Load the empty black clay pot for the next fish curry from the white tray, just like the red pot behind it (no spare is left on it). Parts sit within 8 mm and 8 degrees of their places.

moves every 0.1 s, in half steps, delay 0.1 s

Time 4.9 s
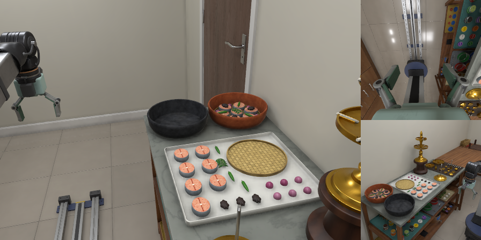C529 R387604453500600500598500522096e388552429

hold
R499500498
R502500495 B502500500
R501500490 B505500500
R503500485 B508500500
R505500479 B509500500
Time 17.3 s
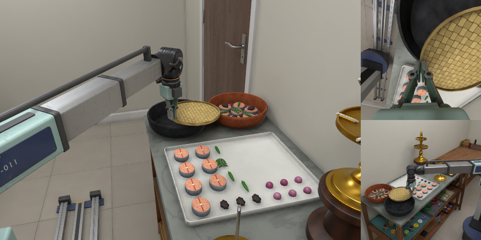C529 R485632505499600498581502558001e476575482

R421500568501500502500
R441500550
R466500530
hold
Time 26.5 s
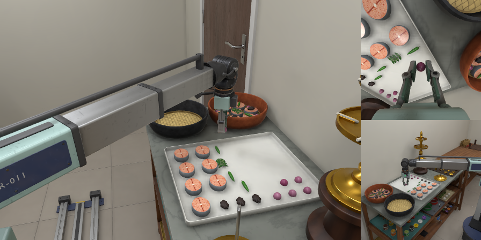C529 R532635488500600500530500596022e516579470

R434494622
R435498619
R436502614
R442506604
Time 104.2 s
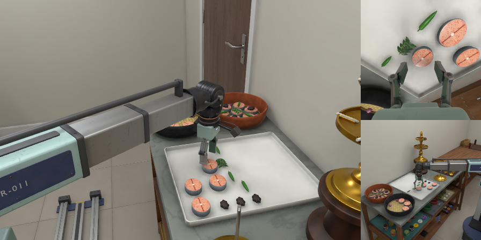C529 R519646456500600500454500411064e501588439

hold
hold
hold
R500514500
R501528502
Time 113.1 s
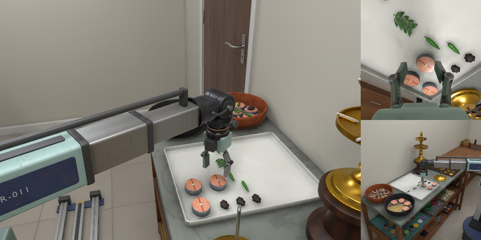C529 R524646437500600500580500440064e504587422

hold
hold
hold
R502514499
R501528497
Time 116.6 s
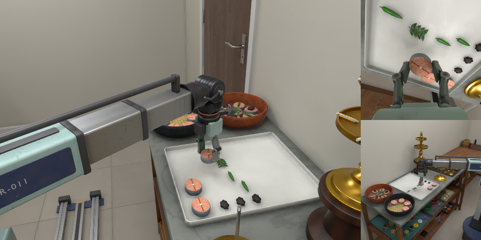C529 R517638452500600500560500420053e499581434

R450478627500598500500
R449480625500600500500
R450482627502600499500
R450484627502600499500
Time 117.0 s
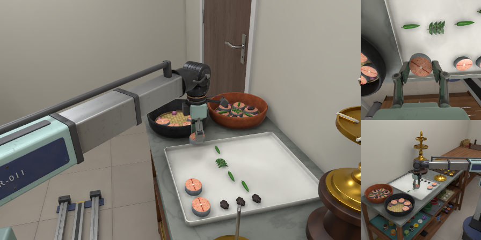C529 R508635473500600499511499401053e493578454

R450490627503600501500
R448494628503602501500
R448498628501602502500
R449500630500600500500
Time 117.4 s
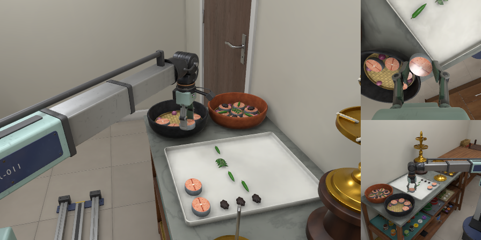C529 R500633494500600500455500411053e486576473

R449504630500600500500
R448504628502600499500
R448504628502598499500
R449504625502594499500
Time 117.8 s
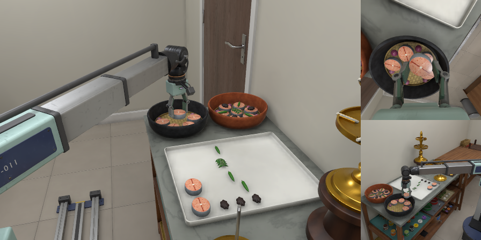C529 R492633516500600499414500449053e480576494

R452504621500584500500
R456504612501572502500
R463502592501552502500
R474502566502534499500
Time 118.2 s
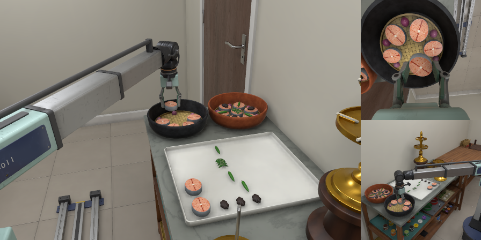C529 R483634536500600499400500497053e473577513

R484502538502518499500
hold
hold
hold
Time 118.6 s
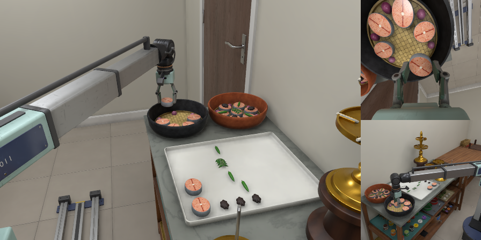C529 R480634545500600500401500512053e470577521

hold
R500524500
R500548500
R500572500
R500580500
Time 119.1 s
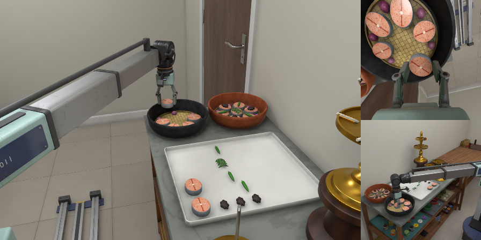C529 R480637545500600500401500512053e470580521

R500568500
R500552500
R499532498
R500518500
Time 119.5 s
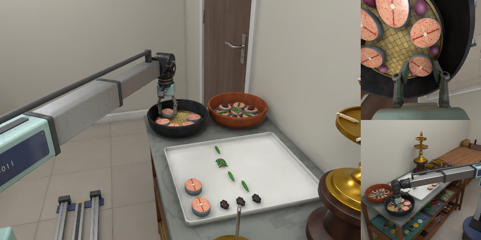C529 R480649545500600500401500512053e470591521

hold
R500504500500500500504
hold
hold
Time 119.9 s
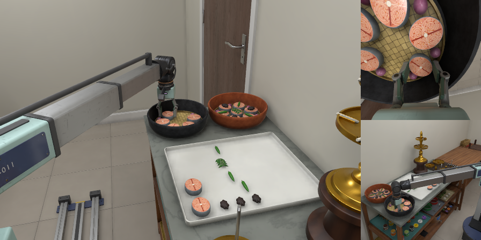C529 R480651545500600500401500512054e470593521

hold
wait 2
R500480500
R500458500
R501430497
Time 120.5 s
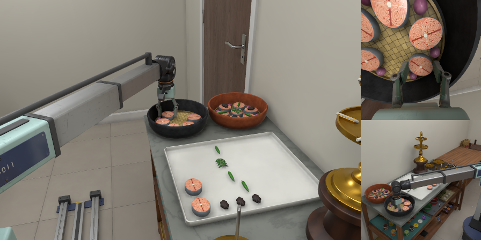C529 R480650545500600500401500512058e470592521

R502416492
R507422467500494500500
R513440436500486500511
R521462400500472500500
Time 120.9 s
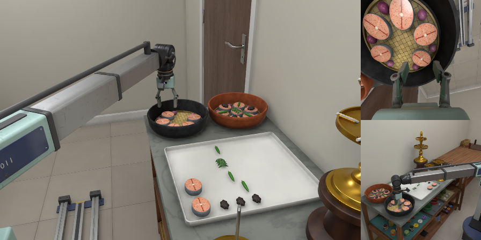C529 R481637542500600500401500511058e470582520

R525482378498458501500
R527494365498444501500
R529498360500434500500
R531498359500428500500
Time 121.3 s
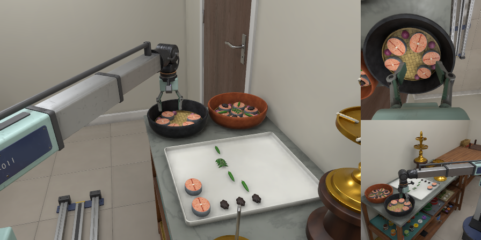C529 R485634522500600500401500486069e473577502

R530498357500426500500
R531500359500424500500
R531504359499424498500
R529508360499424498500
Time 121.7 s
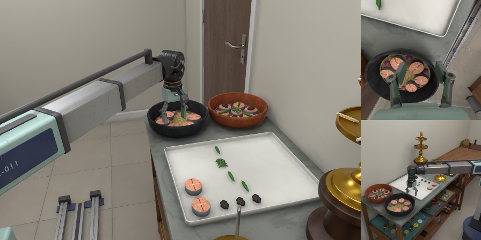C529 R490634498500600501416500447069e477577479

R529514360497424499500
R530520361498424501500
R530526361498424501500
R530530361498424501500
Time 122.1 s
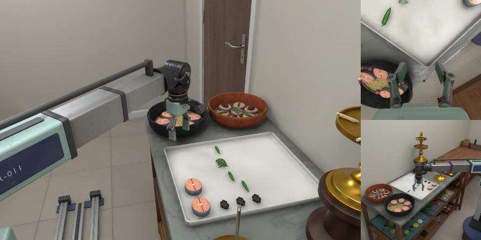C529 R495636475500600500446500416069e480579457

R530532361499424498500
R530532361499424498500
R529532364500426500500
R527532369498434501500
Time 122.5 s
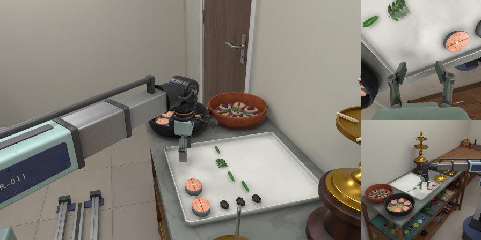C529 R500642449500600501492501400069e484584430

R525530378498444501500
R521524400499460498500
R515516426499472498500
R509510457
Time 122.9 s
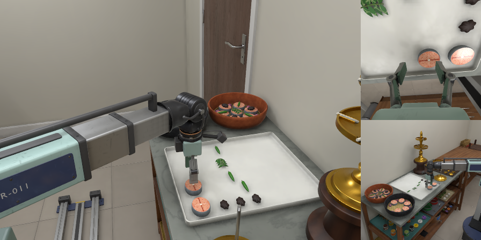C529 R504646433500600500517500401069e486587417

hold
hold
hold
hold
R502516499
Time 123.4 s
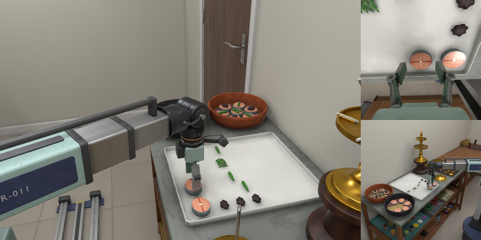C529 R504647429500600500521500402069e486588412

R502530499
R503536501
R503530501
R500522500
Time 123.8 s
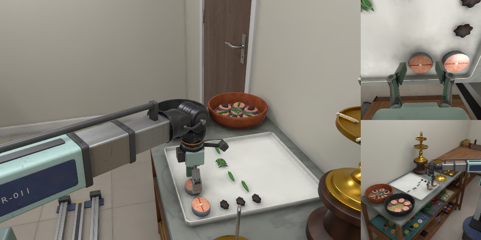C529 R505651429500600500521500402069e486591412

R500516500
hold
hold
R500500500
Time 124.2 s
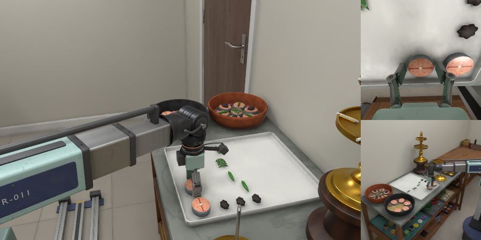C529 R505654429500600500521500402069e486594412

R500500500500500500486
hold
hold
hold
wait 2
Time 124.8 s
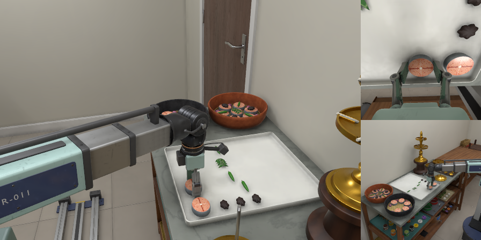C529 R505654429500600500521500402058e486594412

hold
R500500500500500500497
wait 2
R500482500
R499464503500498500500
